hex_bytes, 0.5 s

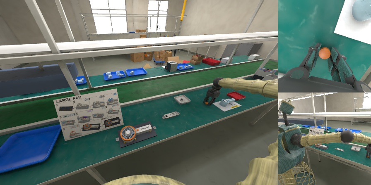R 679 632 696, 0 100 1, 31 1 -95, 33. Head -10 36. Camera 659, -1 58 81, 100 1 0

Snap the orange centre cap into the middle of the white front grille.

5F082C45E800800800C73800800
